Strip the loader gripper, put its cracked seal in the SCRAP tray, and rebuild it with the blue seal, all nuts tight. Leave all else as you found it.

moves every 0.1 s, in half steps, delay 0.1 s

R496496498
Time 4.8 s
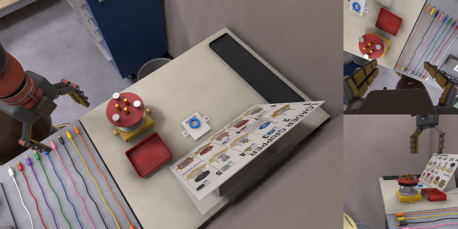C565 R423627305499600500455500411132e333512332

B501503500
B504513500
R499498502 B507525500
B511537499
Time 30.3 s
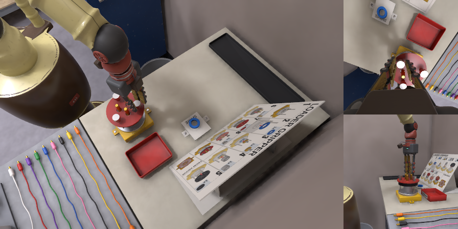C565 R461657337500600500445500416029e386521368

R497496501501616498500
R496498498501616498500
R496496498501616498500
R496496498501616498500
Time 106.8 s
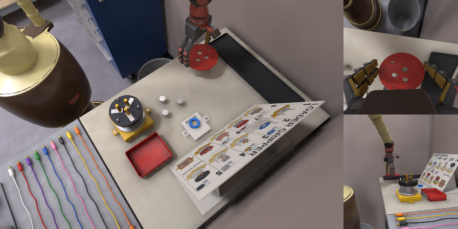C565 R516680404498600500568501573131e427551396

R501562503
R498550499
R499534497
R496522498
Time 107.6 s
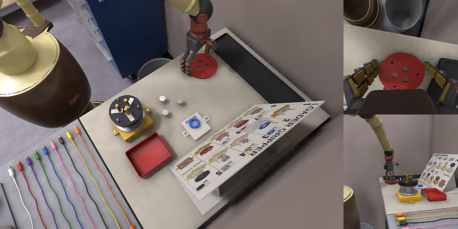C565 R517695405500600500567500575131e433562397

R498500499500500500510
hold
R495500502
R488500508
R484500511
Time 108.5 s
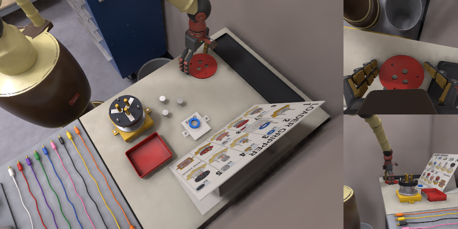C565 R515695407499600500567500575132e432561398

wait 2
R494478498
R493456495501500498490
R484446482501502498460
R468450464500504500460
R452452444500504500460
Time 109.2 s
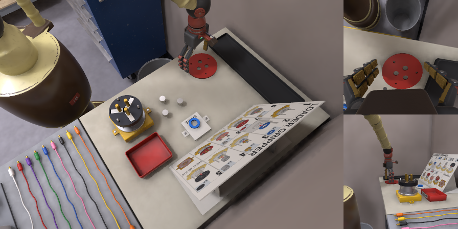C565 R514689405500600500567500574132e429556397

R444448432500504500500
R437448425499506502460
R435446424499506502460
R435446424499506502460
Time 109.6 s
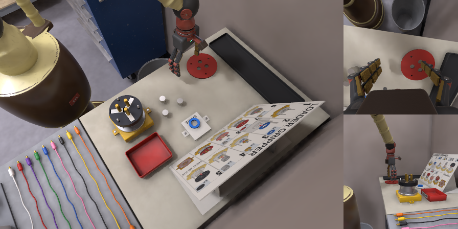C565 R503679392501600500569499572114e420544390

R435446424499506502460
R436446422499506502460
R436448422499506502460
R434448421499506502460
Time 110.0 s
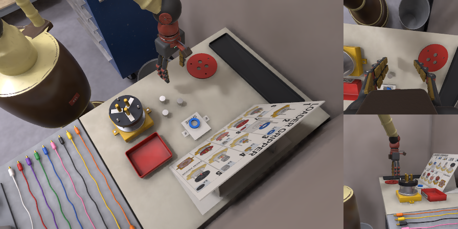C565 R490669377501600500572499569077e408533383

R433448423498506504460
R433446423498506504465
R435446424499506502500
R436446422499506502500
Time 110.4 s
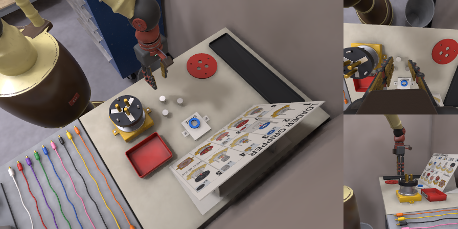C565 R477659361500600500575499566041e395524377

R434448421499506502500
R434448421499506502500
R436452422499506502500
R441464429497506501500
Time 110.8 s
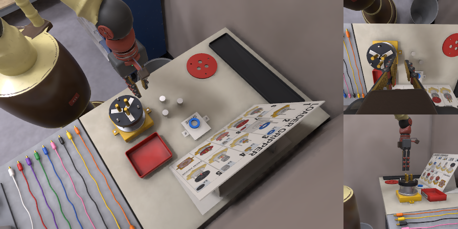C565 R463648345501600501578499562024e382518373

R450480439
R466502459499504502500
R481518474
R490518487
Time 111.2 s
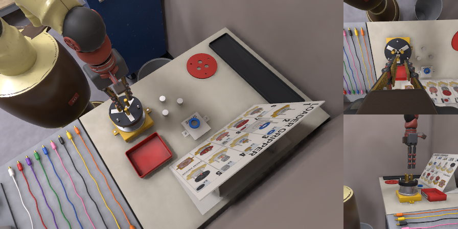C565 R453644333501600501580499560024e375515371

hold
hold
hold
hold
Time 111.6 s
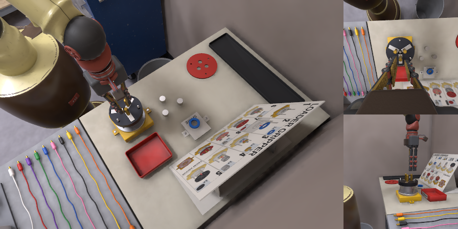C565 R453647332500600501581500559024e376516370

R497518501500502500500
R497536501
R497540501
R498530499
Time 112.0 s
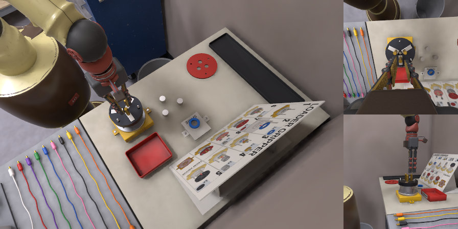C565 R452651332500600500581500558024e378517369

R498522499
R496518500
R496510498
hold
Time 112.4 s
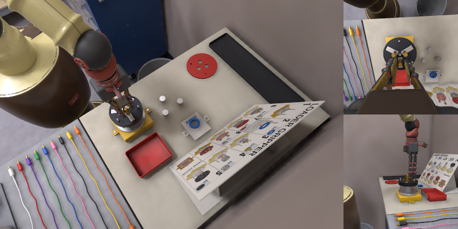C565 R452657332500600500581500558024e381519368

hold
R498496499500500500476
hold
hold
R496498500
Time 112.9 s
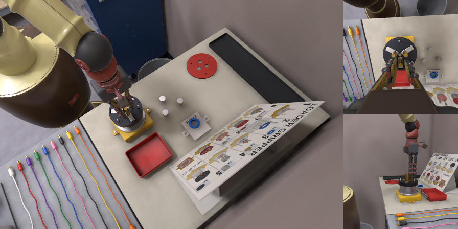C565 R453658332500600500581500558024e381519367

hold
hold
hold
hold
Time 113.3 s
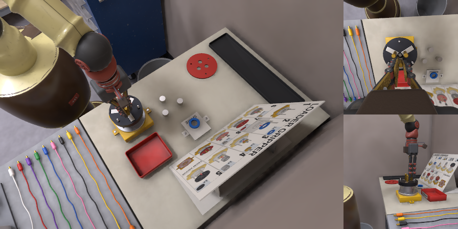C565 R452658332500600500581500558012e381519367

hold
hold
hold
R498496499
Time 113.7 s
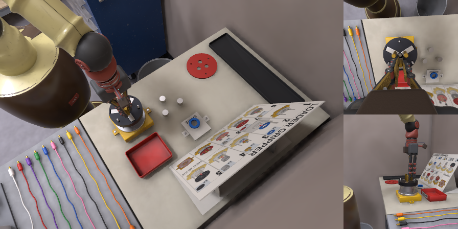C565 R452658332500600500581500559011e381519367

hold
hold
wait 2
R500496500
hold
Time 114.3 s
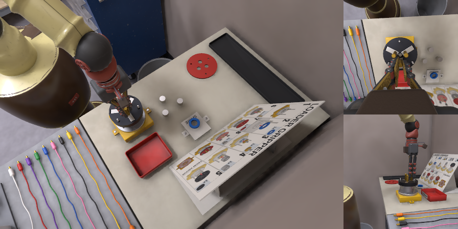C565 R452658332500600500581500559011e381519367

hold
hold
R497468501
R500442500
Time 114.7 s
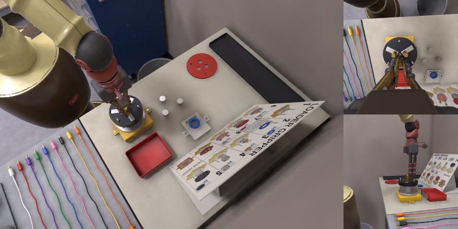C565 R453657332499600500581500558010e382519367

R508432497
R519444497500500500500
R538468493
R556492492
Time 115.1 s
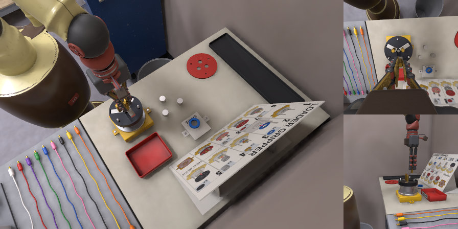C565 R456645332500600500581500558010e378516370

R573520488
R584540488
R582558487499498497500
R575566489
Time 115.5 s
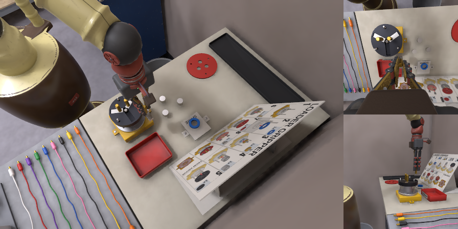C565 R472651329498600500581501559010e390523365

R559580491
R543588492499498497500
R521588496
R510576498
